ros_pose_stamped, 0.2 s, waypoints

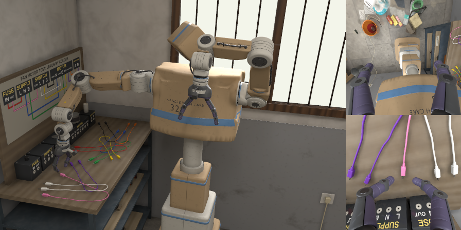R 224 -634 53, -3 -17 -98, 99 -17 0, 38, tips 0 -28 146, 0 27 146. L 275 69 452, 0 0 -100, 0 -100 0, 126, tips 0 75 146, 0 -74 147. Base. Camera 1493 312 981, -89 -25 -38, -29 96 3
right_pose: {position: {x: 0.2239, y: -0.6338, z: 0.0533}, orientation: {x: 0.761, y: 0.643, z: -0.067, w: 0.056}}
right_gripper: {position: 0.0383}
right_thumb: {thumb_x: 0.0000, thumb_y: -0.0276, thumb_z: 0.1463}
right_index: {index_x: 0.0000, index_y: 0.0272, index_z: 0.1464}
left_pose: {position: {x: 0.2750, y: 0.0690, z: 0.4524}, orientation: {x: -1.000, y: -0.001, z: 0.001, w: 0.001}}
left_gripper: {position: 0.1261}
left_thumb: {thumb_x: 0.0000, thumb_y: 0.0746, thumb_z: 0.1460}
left_index: {index_x: 0.0000, index_y: -0.0740, index_z: 0.1466}
base: {forward: 0.0000, left: 0.0000, turn_left: 0.000}

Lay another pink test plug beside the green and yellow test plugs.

right_pose: {position: {x: 0.2252, y: -0.6313, z: 0.0193}, orientation: {x: 0.766, y: 0.636, z: -0.068, w: 0.055}}
right_gripper: {position: 0.0223}
right_thumb: {thumb_x: 0.0000, thumb_y: -0.0192, thumb_z: 0.1458}
right_index: {index_x: 0.0000, index_y: 0.0188, index_z: 0.1464}
left_pose: {position: {x: 0.2752, y: 0.0686, z: 0.4525}, orientation: {x: -1.000, y: -0.001, z: 0.001, w: 0.000}}
base: {forward: -0.0001, left: -0.0001, turn_left: 0.001}
